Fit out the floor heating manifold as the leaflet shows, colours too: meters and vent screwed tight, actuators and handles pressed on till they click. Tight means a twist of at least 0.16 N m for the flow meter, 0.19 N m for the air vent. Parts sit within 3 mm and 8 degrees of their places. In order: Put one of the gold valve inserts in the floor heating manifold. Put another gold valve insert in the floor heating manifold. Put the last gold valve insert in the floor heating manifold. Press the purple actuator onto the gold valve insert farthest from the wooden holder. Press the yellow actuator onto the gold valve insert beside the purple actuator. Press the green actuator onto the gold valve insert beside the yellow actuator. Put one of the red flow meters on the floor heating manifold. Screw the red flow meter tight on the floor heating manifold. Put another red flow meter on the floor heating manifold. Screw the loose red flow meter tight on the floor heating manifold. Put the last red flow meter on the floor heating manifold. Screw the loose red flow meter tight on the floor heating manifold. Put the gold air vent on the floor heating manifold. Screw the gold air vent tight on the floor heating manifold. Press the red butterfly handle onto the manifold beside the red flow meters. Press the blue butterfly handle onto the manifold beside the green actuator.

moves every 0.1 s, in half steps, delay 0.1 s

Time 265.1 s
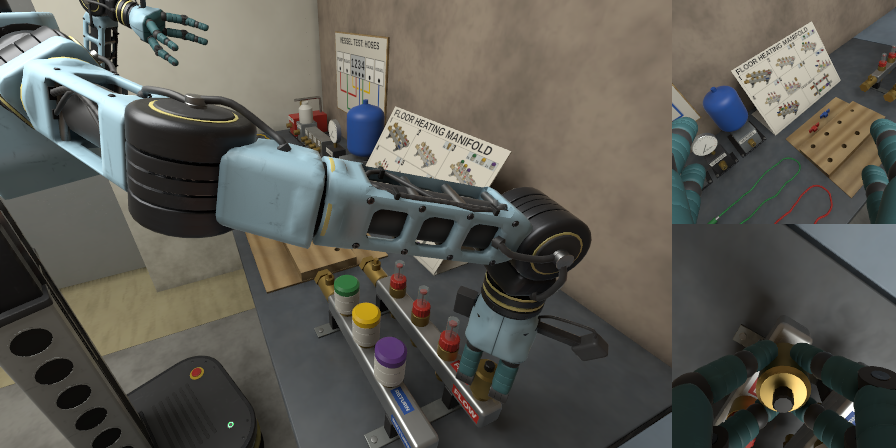C533 R546602315500600500443500417009t520487629i519513629m481509629r481493629e472528313 L411518482589544485473524407112t519566631i519434631m481434631r481566631e327562493

Rt499472501i500530501m500532502r500461502
R500498500t499487499i500517499m500518499r500478499
R498476500t499497499i500506499m500507499r500492499
R496446500r500501500
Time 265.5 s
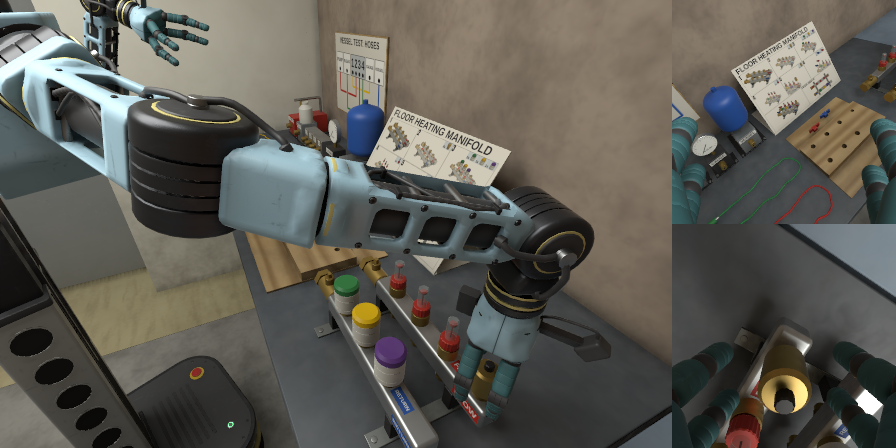C533 R547602315501600500441500419067t519458631i519541631m481540631r481458631e472528313 L412518482589544485473524407112t519566631i519434631m481434631r481566631e327562493

R496414500i500499500r500502500
R496394504500496500500
R489396525500478502500
R481416551500454502500
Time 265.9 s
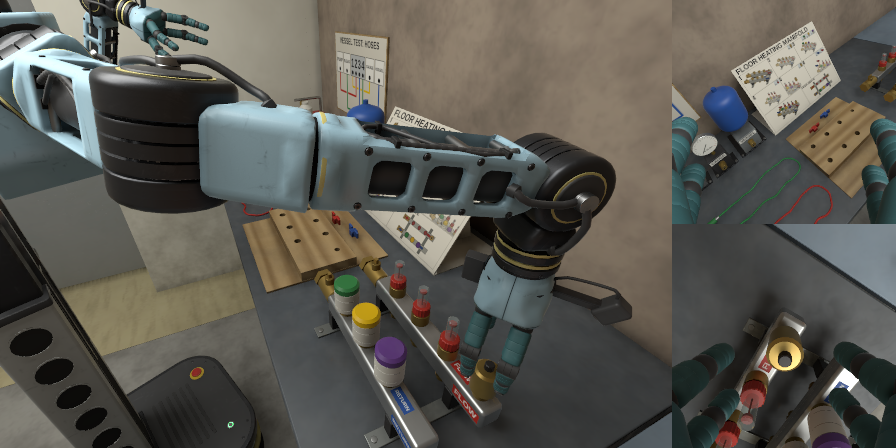C533 R546587316501600500442500418066t518459631i519541631m481541631r481459631e471521310 L411518482589544485473524407112t519566631i519434631m481434631r481566631e327562493

R470458584500428502500
R464496606502410502500
R458522618502398502500
R456532622502394502500
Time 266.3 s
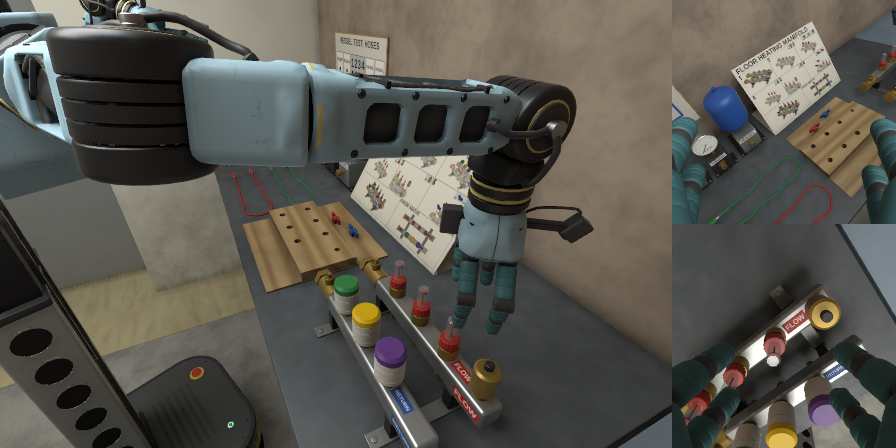C533 R542580330500600499482499402066t518459631i519541631m481541631r481459631e469515308 L411518482589544485473524407112t519566631i519434631m481434631r481566631e327562493

R456536622502394500500
R459536624502394500500
R459536624502394500500e519550525
R459536624502394502500e522556535
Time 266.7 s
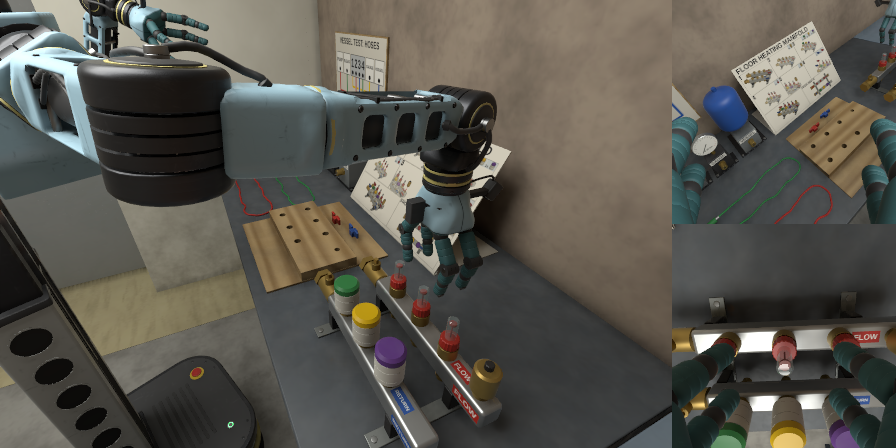C533 R535586352500600499544499410066t518459631i519541631m481541631r481459631e471520310 L411518482589544485473524407112t519566631i519434631m481434631r481566631e327562493

R459536624502394502500
R458536622502396500500
R458534622502396500500
R456534622502396500500
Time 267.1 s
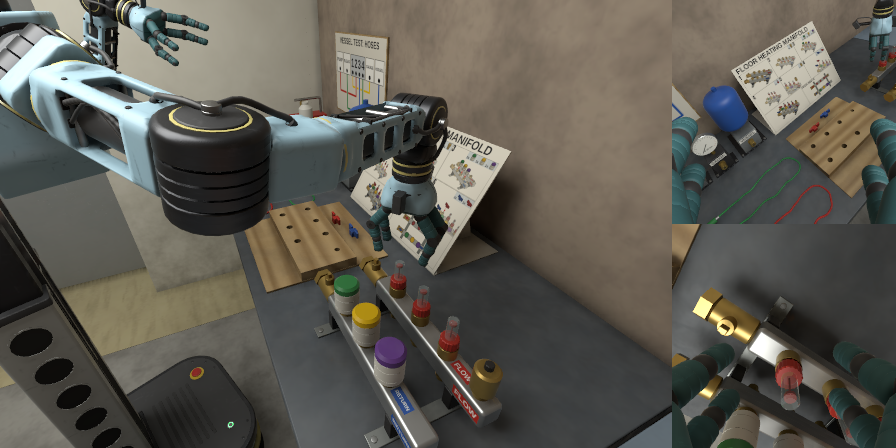C533 R528592373500600499589500454066t518459631i519541631m481541631r481459631e475530317 L411518482589544485473524407112t519566631i519434631m481434631r481566631e327562493

R456534622502396500500
R458534622502396500500
R458536622500396500500
R458536622500394500500
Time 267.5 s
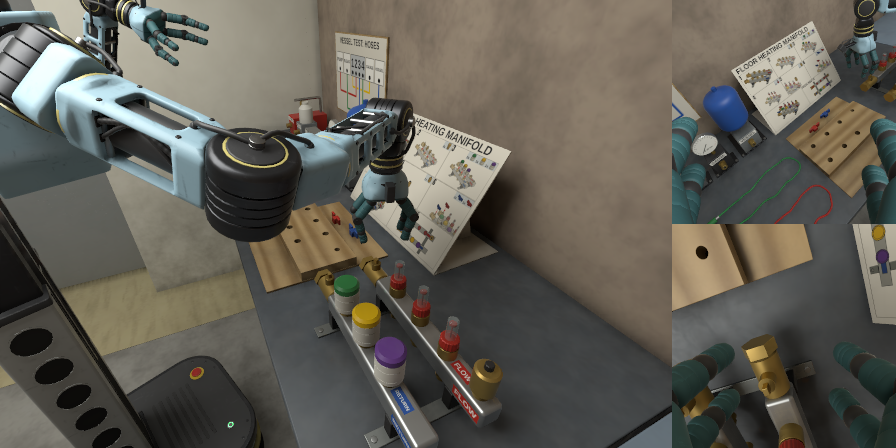C533 R521598394500600500599500516066t518459631i519541631m481541631r481459631e478540329 L411518482589544485473524407112t519566631i519434631m481434631r481566631e327562493

R458534622502394500500e511530592
R458534622502396500500e507522594
R458534620502396498500
R456534620502396498500
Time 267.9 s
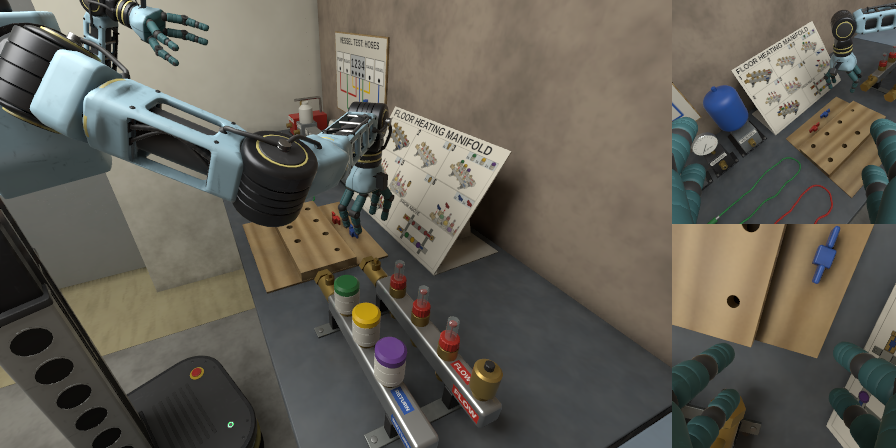C533 R514604416499600499570501572066t518459631i519541631m481541631r481459631e481547346 L411518482589544485473524407112t519566631i519434631m481434631r481566631e327562493

R456534620502394500500
R456534620502396500500
R460534618502398500500
R462532612502402498500
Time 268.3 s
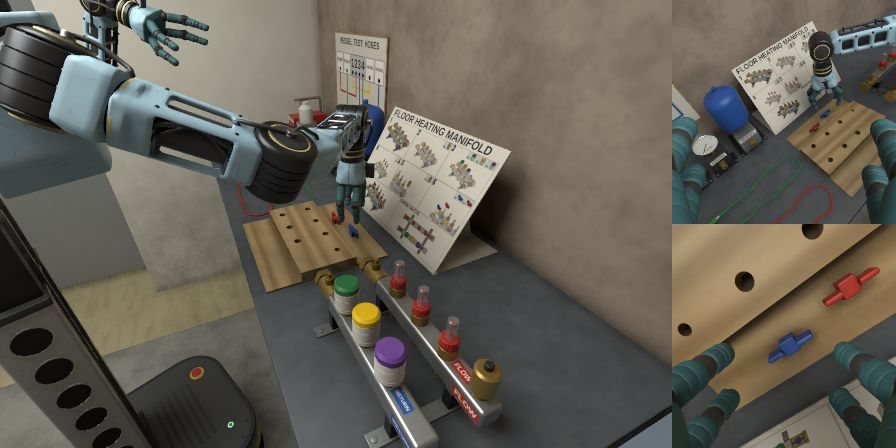C533 R507610437499600499513501599066t518459631i519541631m481541631r481459631e479549365 L411518482589544485473524407112t519566631i519434631m481434631r481566631e327562493

R467526594502418498500
R474520569502438498500
R484512539502464498500
R493506516
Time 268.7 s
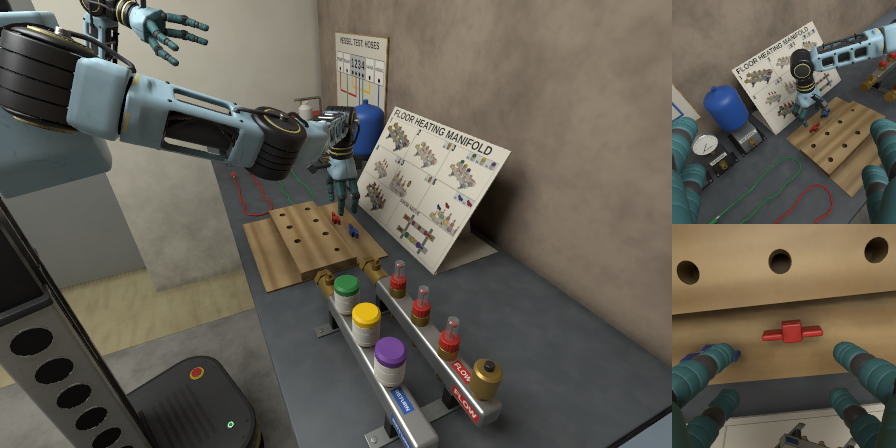C533 R502615453500600499467501594066t518459631i519541631m481541631r481459631e474548383 L411518482589544485473524407112t519566631i519434631m481434631r481566631e327562493

hold
hold
hold
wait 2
R500522500494498498500
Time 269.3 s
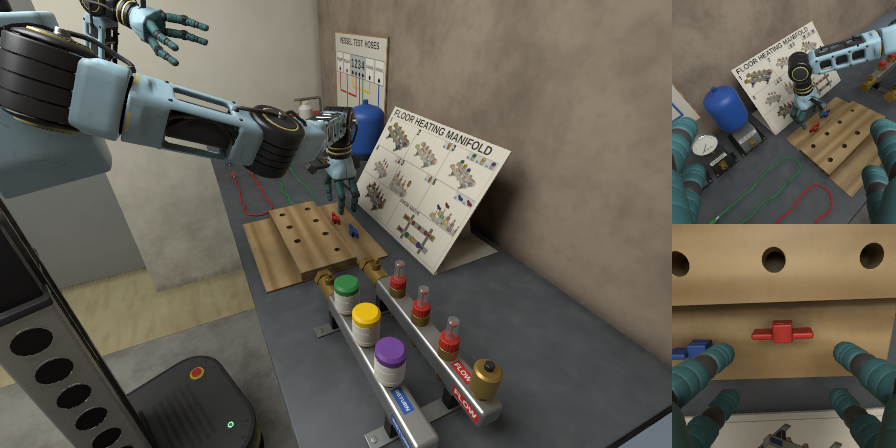C533 R501615455501600500463500593066t518459631i519541631m481541631r481459631e473548385 L411518482589544485473524407112t519566631i519434631m481434631r481566631e327562493

R500542500488496497500
R500554500488496497500
R500552498
R500536496
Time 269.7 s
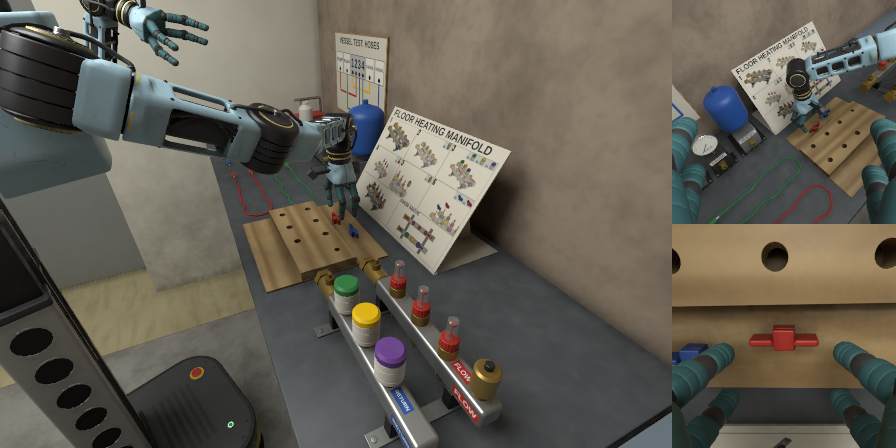C533 R502620455501600495462505592066t518459631i519541631m481541631r481459631e469548390 L411518482589544485473524407112t519566631i519434631m481434631r481566631e327562493

hold
hold
hold
hold
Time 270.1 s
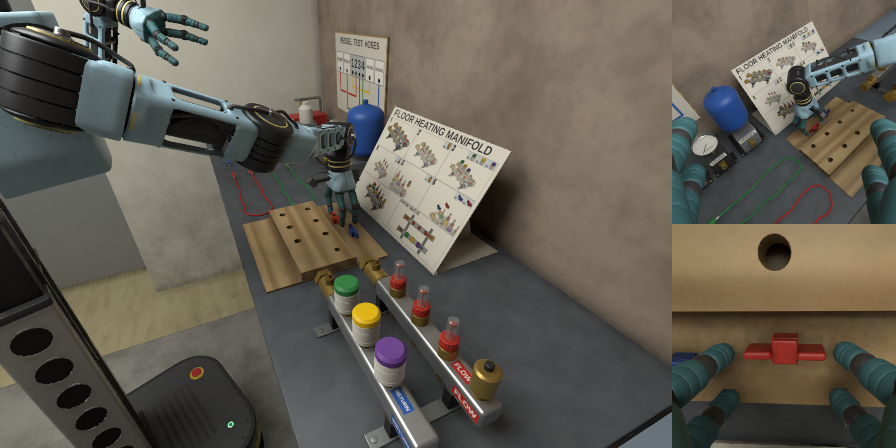C533 R502625455502600494462507592066t518459631i519541631m481541631r481459631e467549392 L411518482589544485473524407112t519566631i519434631m481434631r481566631e327562493

R498502500t500511500i500489500m500489500r500511500
Rt500504500i500495500m500495500r500506500
Rt500504500i500496500m500496500
Rt500505500i500495500m500495500r500505500
R500502498t500505500
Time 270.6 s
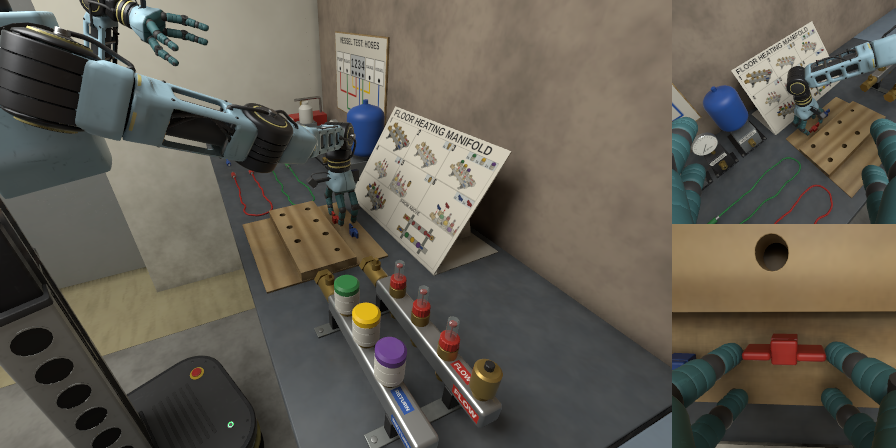C533 R501625455502600494462507592054t518465631i519535631m481535631r481466631e467549393 L411518482589544485473524407112t519566631i519434631m481434631r481566631e327562493

Rt500500501i500499500m500495500
Rt500502500i500495500r500503500
R500498498t500506499i500489499m500492499r500508499
R502484492t500507498i500489498m500493498
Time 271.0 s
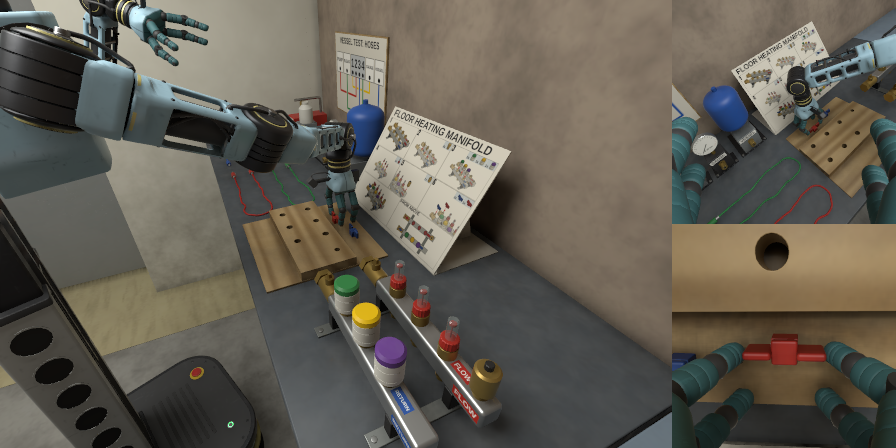C533 R502625455502600494462506592051t518467631i519534631m481530631r481470631e467549393 L411518482589544485473524407112t519566631i519434631m481434631r481566631e327562493

R505466480t500509498i500488498m500492498r500508498
R513458451t500509499i500487498
R522460421e555498401
R529462396
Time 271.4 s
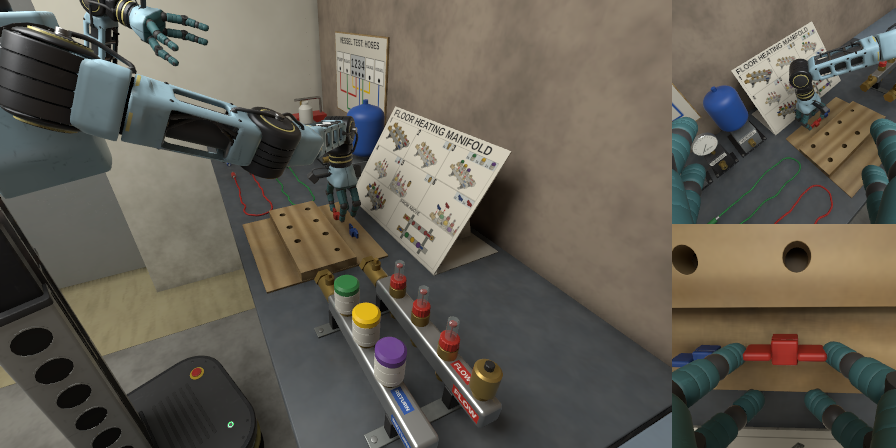C533 R503620450503600494462506592049t518468631i519533631m481522629r481478629e471549387 L411518482589543485473524407112t519566631i519434631m481434631r481566631e327562493

R530464386
R532462384t500507499i500489498m500501500r500499500
R534462382t500506499m500502501r500498501
R534462382i500490499
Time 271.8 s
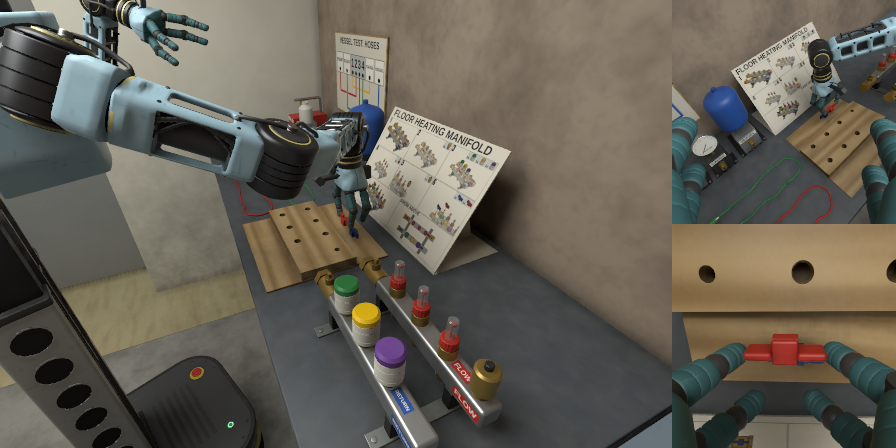C533 R508613431503600495462506592049t518468631i519534631m481522629r481479629e479548366 L411518482589543485473524407112t519566631i519434631m481434631r481566631e327562493

R534462382m500502501r500498501
R532462384
R532462384
R534462384
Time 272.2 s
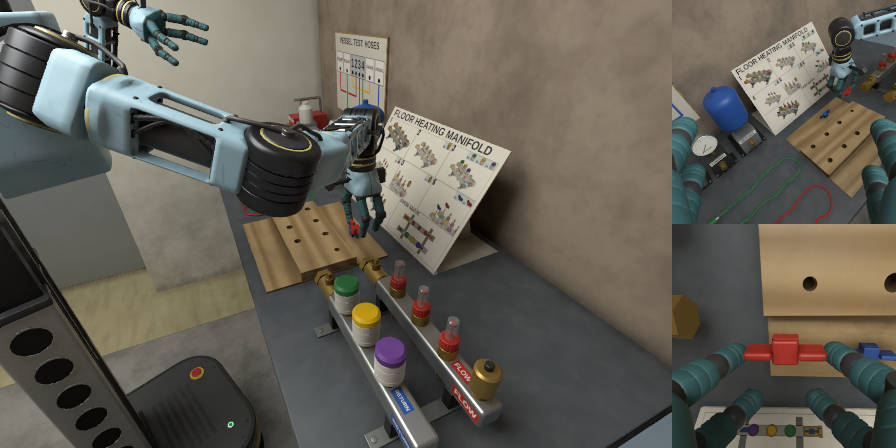C533 R514606411503600495462506592050t518468631i519534631m481524630r481477630e482544347 L411518482589543485473524407112t519566631i519434631m481434631r481566631e327562493

R534462384
R532464386
R528468394
R520490423
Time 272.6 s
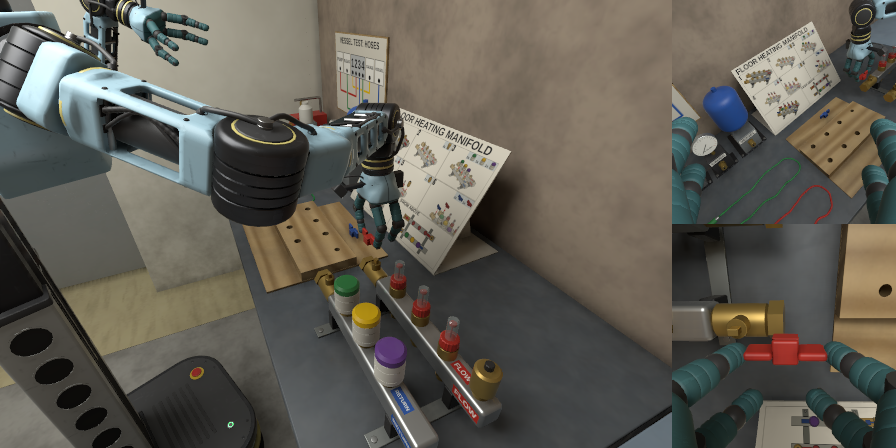C533 R520599392503600494461506592050t518468631i519534631m481524630r481477630e480537331 L411518482589543485473524407112t519566631i519434631m481434631r481566631e327562493

R512512455
R505520482
hold
R498504498500498500500
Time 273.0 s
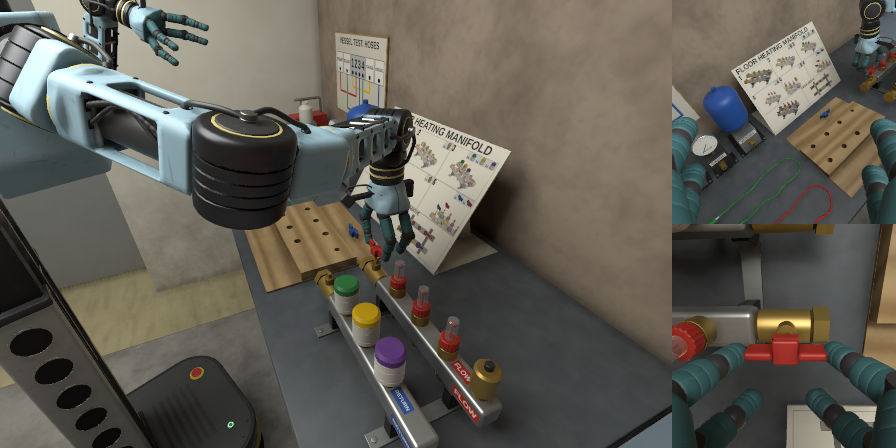C533 R522600384502600494461506592050t518468631i519534631m481524630r481477630e478534325 L411518482589544485473524407112t519566631i519434631m481434631r481566631e327562493

hold
hold
hold
R500508500
R498514498500498500500
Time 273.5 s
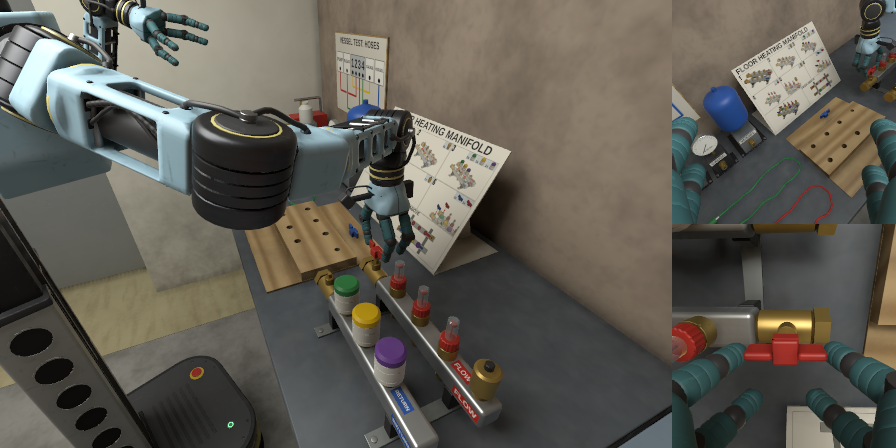C533 R522600384502600494461506592050t518468631i519534631m481524630r481477630e478534325 L411518482589544485473524407112t519566631i519434631m481434631r481566631e327562493

R498518498
R498516498
R498512498
hold
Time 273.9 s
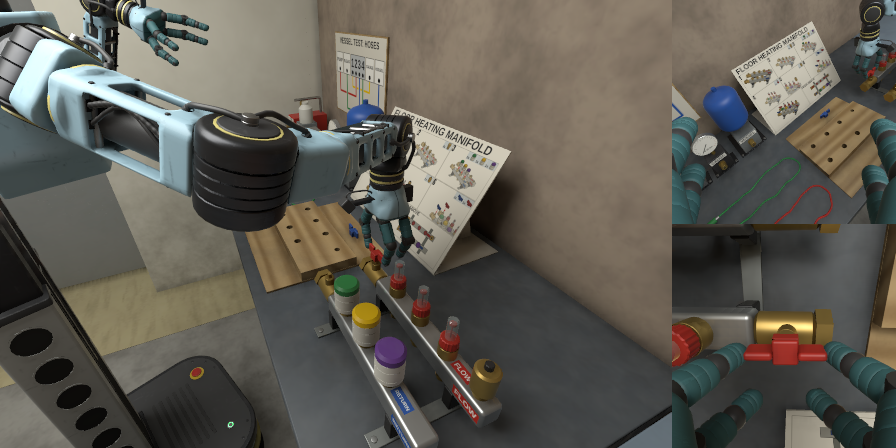C533 R522603384502600494460506591050t518468631i519534631m481524630r481477630e478535325 L411518482589544485473524407112t519566631i519434631m481434631r481566631e327562493

hold
hold
R498502500t500507499i500487497m500498499r500502499
Rt500513497i500477494m500488496r500512496
Rt500521495i500467490m500479492r500521492
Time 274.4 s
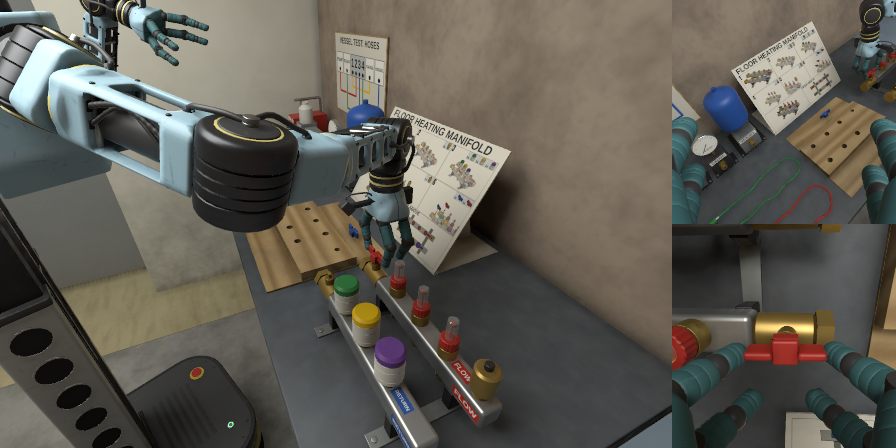C533 R522603384502600494460506591049t518468631i519533631m481523630r481478630e478535325 L411518482589544485473524407112t519566631i519434631m481434631r481566631e327562493

R500504500t500522494i500467489m500480492r500520492
R500512500t500523494i500465489
R498518498i500465488m500494498r500506498
R498516498
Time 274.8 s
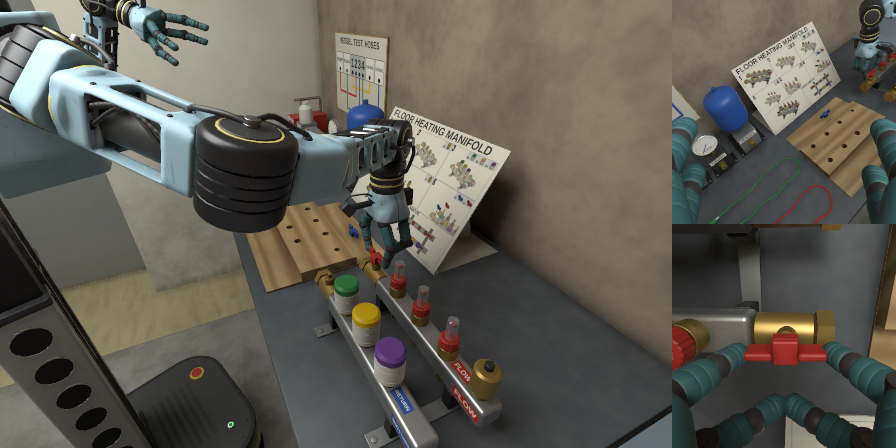C533 R522604384502600494460506591048t518469631i519533631m481506624r481494624e478535326 L411518482589544485473524407112t519566631i519434631m481434631r481566631e327562493

hold
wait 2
R498502500
R498494500
R498494500
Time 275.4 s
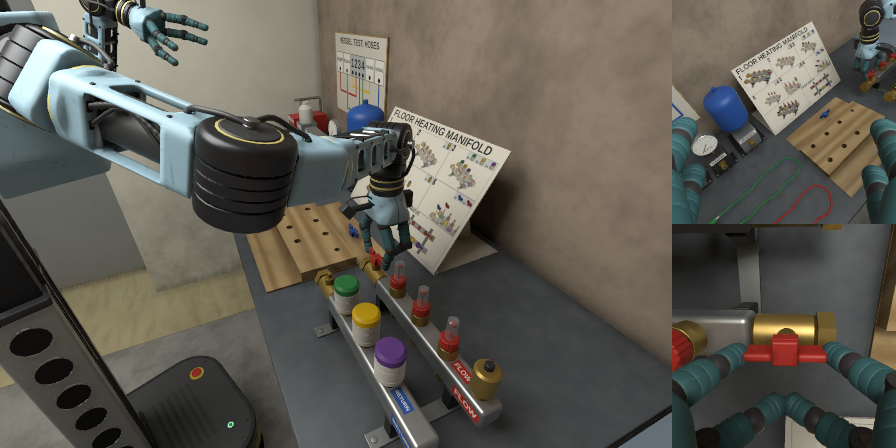C533 R522605384502600494460506591047t518469631i519533631m481506625r481494625e478536326 L411518482589543485473524407112t519566631i519434631m481434631r481566631e327562493

hold
hold
Rt500517496i500474493m500496498r500504498
R498498500t500506499i500491498m500499499r500501499
Rt500499500i500501500m500501500r500499500
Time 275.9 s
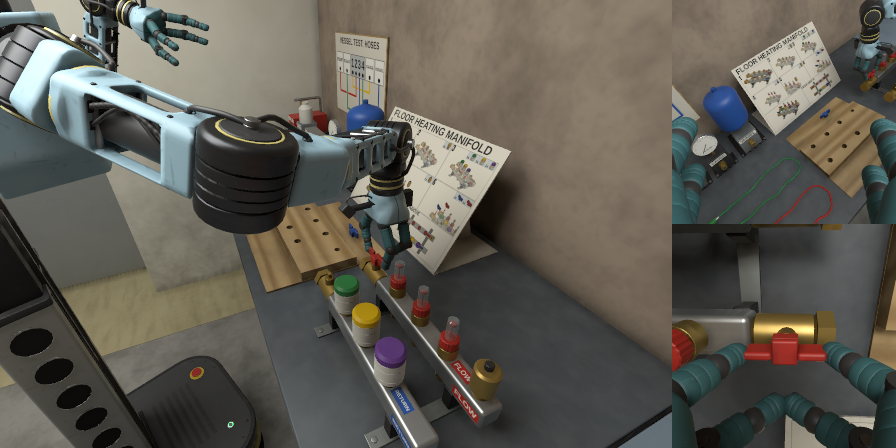C533 R522605384502600494460506591048t518468631i519533631m481507625r481494625e478535325 L412518482589544485473524407112t519566631i519434631m481434631r481566631e327562493

Rt500497500i500503500m500503500r500497500
Rt500495500i500505500m500505501r500495501
R498496500t500489500i500511500m500524505r500476505
R498480498i500508500m500526505r500474505
R498458500500502500500t500498500i500502500m500523504r500477504e504480496
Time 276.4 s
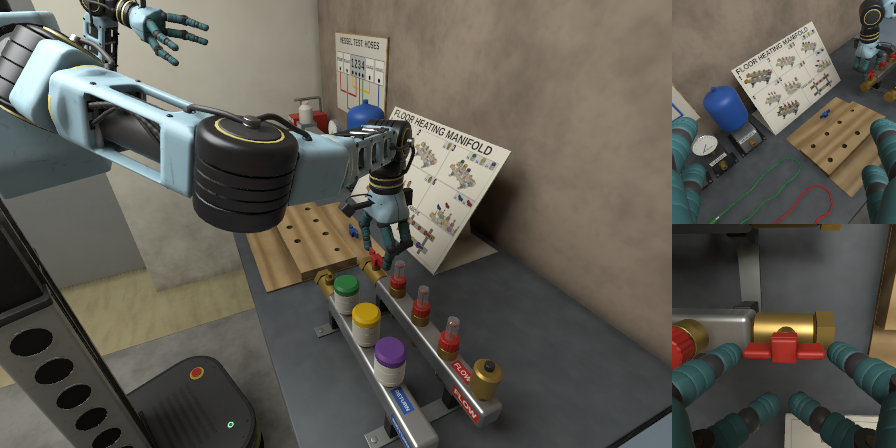C533 R522604384502600494460506591060t518462631i519539631m481514627r481486626e478535325 L411518482589544485473524407112t519566631i519434631m481434631r481566631e327562493

R495448514500516500500t500503500i500497500m500513502r500486502
R488454535500532500500m500507501r500492501
R482482567500558500500
R477512589500578500500m500503500
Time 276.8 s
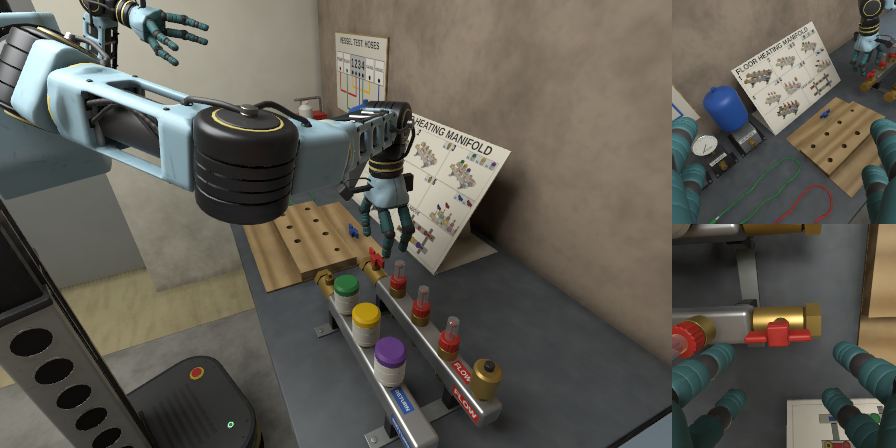C533 R522596386502600494467506594064t518460631i519540631m481536631r481463631e479533326 L411518482589544485473524407112t519566631i519434631m481434631r481566631e327562493

R471532604500592500500
R470538610500596500500
R468538610500596500500
R468540610500596500500
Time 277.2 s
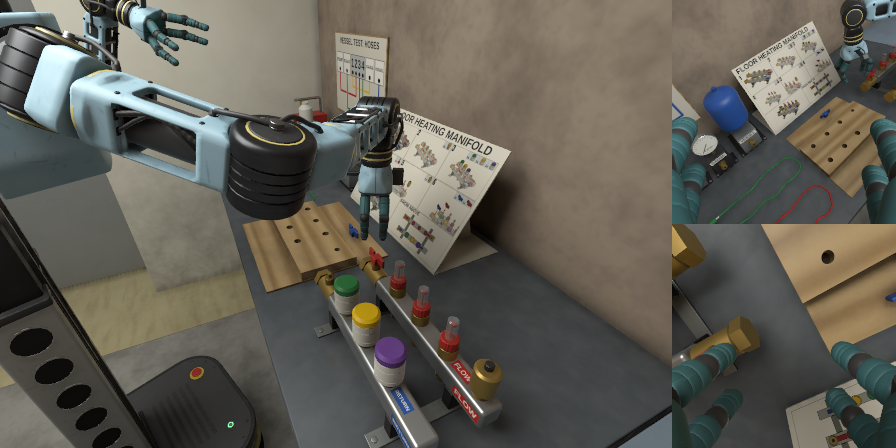C533 R518600403498600494518507598063t518460631i519540631m481539631r481462631e482540340 L412518482589544485473524407112t519566631i519434631m481434631r481566631e327562493

R468540610502598498500
R470540610502596498500
R469538604502594498500
R473538594500584498500
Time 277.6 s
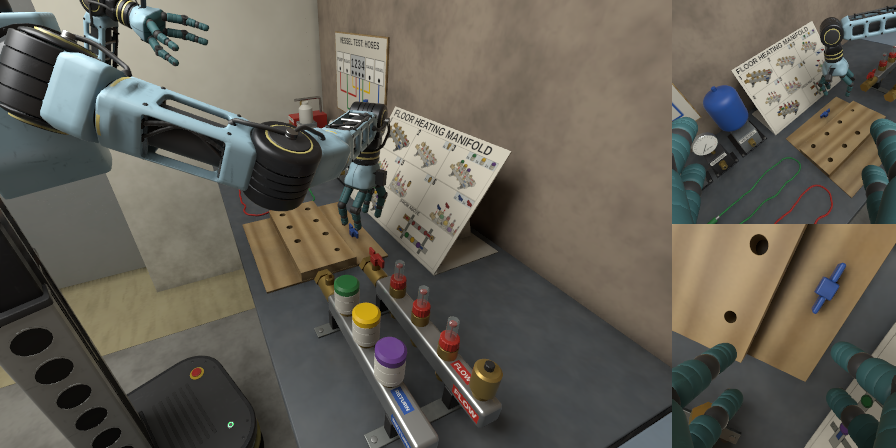C533 R512606422494600496569507572063t518461631i519539631m481539631r481462631e481547357 L411518482589544485473524407112t519566631i519434631m481434631r481566631e327562493

R480540567500560498500
R488540539502534498500
R495530514e495504514
hold
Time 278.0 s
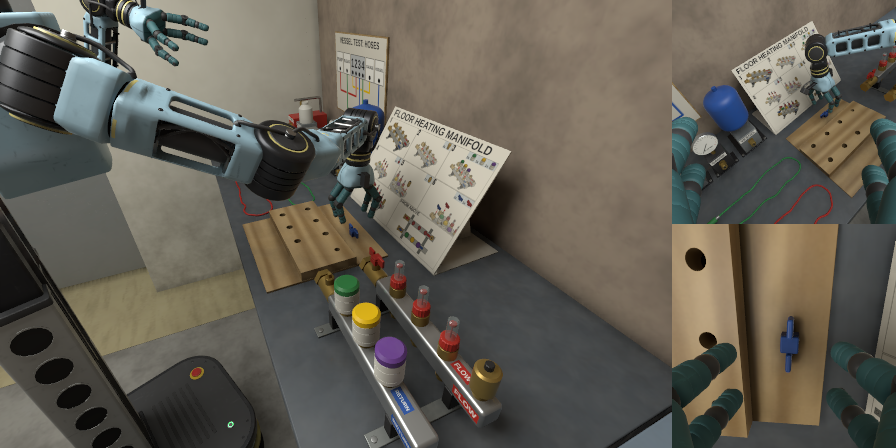C533 R509613436493600497592507539063t518461631i519539631m481539631r481462631e477550370 L411518482589544485473524407112t519566631i519434631m481434631r481566631e327562493

R500506498
hold
hold
R498502498500500500500
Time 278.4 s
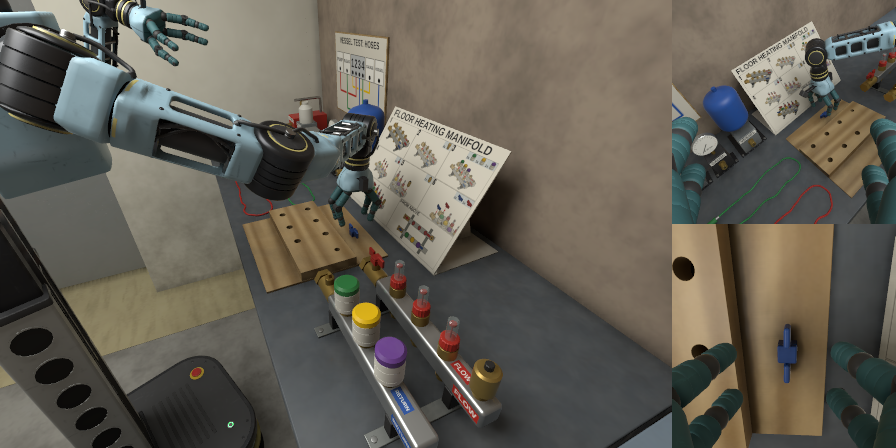C533 R509615436494600498592506537063t518461631i519539631m481539631r481462631e477550370 L411518482589544485473524407112t519566631i519434631m481434631r481566631e327562493

R498504498500502498500t500506500i500494500m500494500r500506500
R500520498502504492500t500512500i500488500m500488500r500512500
R500540498503504488500t500512500i500488500m500488500r500512500
R500552498503504490500t500512500i500488500m500488500r500512500
R498554498502502494500t500508500i500491500m500492500
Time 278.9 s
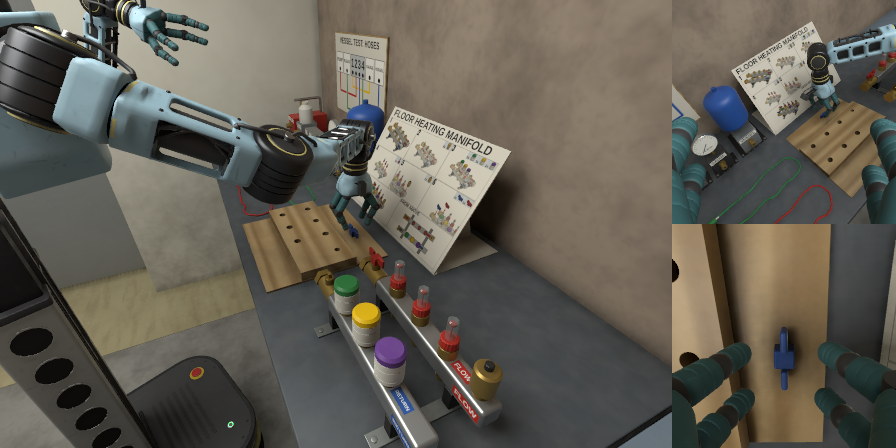C533 R509619436498600499593502536041t518472631i519529631m481529631r481472631e477552369 L411518482589544485473524407112t519566631i519434631m481434631r481566631e327562493

R498536498t500506498i500491498m500492498r500508498
Rt500504500i500496500m500496500r500504500
Rt500504499i500494498m500494499r500506499
Rt500510497i500485495m500485495r500515495
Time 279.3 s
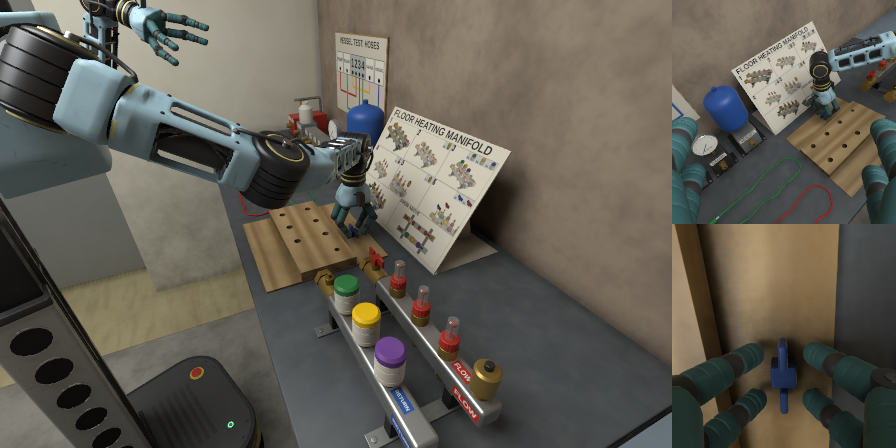C533 R509625436500600500594500535025t518480630i519521631m481521630r481480630e475554370 L411518482589544485473524407112t519566631i519434631m481434631r481566631e327562493

Rt500502500i500497500m500497500r500503500
Rt500507498i500489497m500490497r500510497
R500502500t500500502i500501503m500501503r500499503
Rt500501502
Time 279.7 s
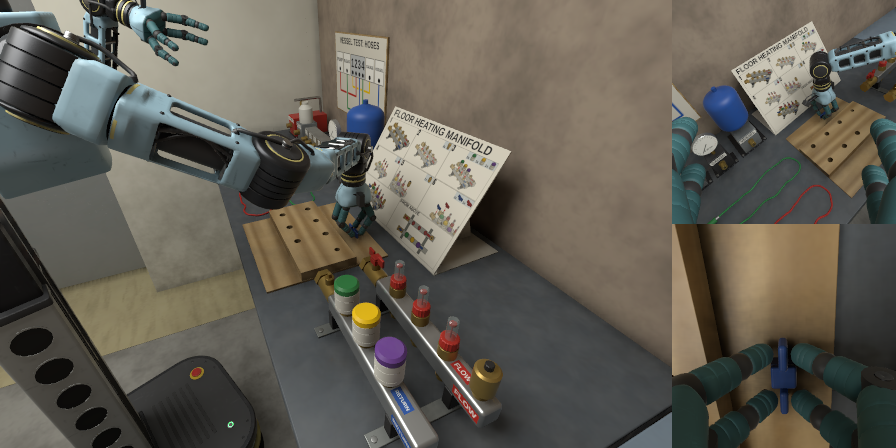C533 R509625436500600500594500535008t518487629i519511628m481511628r481489628e475554370 L411518482589544485473524407112t519566631i519434631m481434631r481566631e327562493

Rt500500502i500501503m500501503r500499503
R498502498t500503501i500498501m500498501r500502501
Rt500505500i500496500m500496500r500504500
Rt500505500i500495500m500495500r500505500
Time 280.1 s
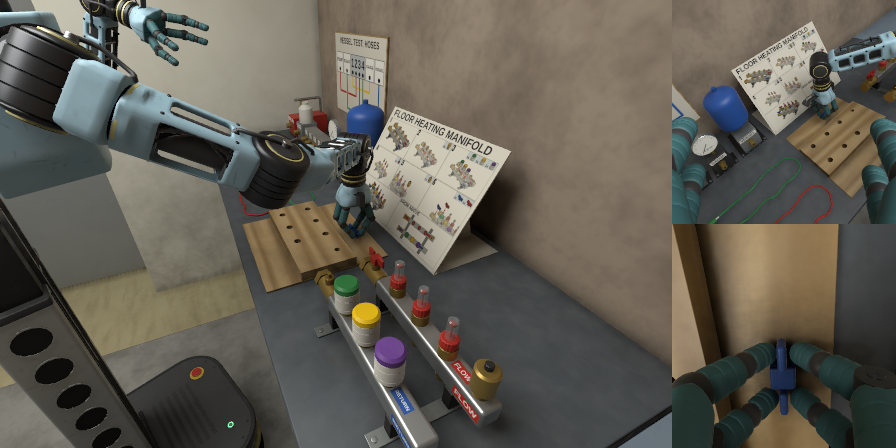C533 R509625436500600500594500535007t518488631i519511631m481512631r481489631e475554370 L411518482589544485473524407112t519566631i519434631m481434631r481566631e327562493

Rt500505500i500495500m500495500r500505500
Rt500505498i500493497m500493497r500507497
Rt500514492i500479488m500479488r500521488
Rt500522486i500467477m500467477r500532477
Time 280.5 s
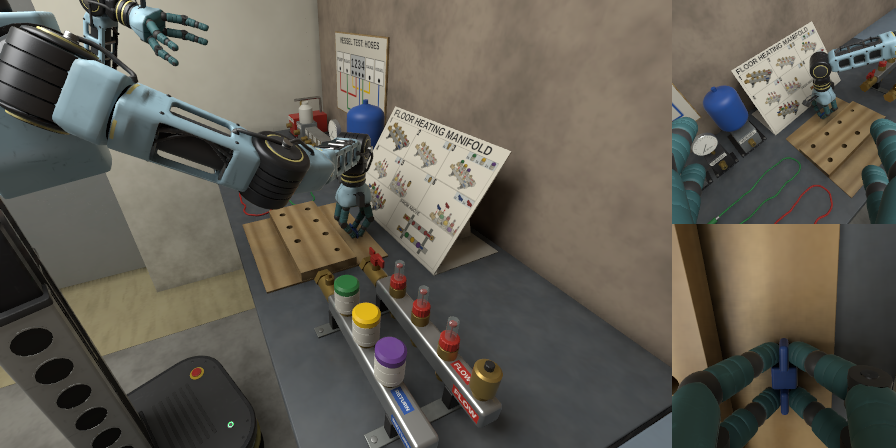C533 R509625436500600500594500535002t518491631i519509631m481509631r481491631e475554370 L411518482589544485473524407112t519566631i519434631m481434631r481566631e327562493

R498492496t500523485i500465474m500465474r500534474
R497474488m500466475r500533475
R492460464
R484456431t500522487
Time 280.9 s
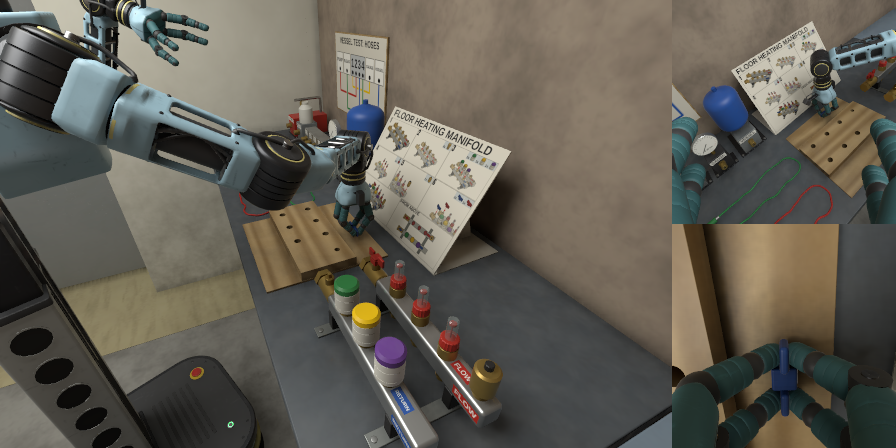C533 R509623435500600500594500535000t518493630i519508631m481508631r481493630e476554368 L411518482589544485473524407112t519566631i519434631m481434631r481566631e327562493

R479456403500498500500
R476456385
R474456379
R473458377498498502500e502450378
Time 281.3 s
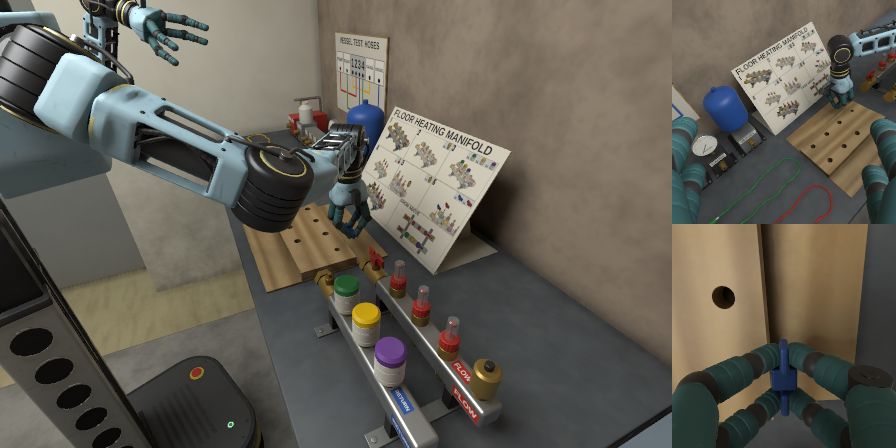C533 R505614419501600501593499536000t518493630i519508631m481508631r481493630e478552350 L411518482589543485473524407112t519566631i519434631m481434631r481566631e327562493

R472458379498496502500
R472456379
R471456377
R473456377498498502500
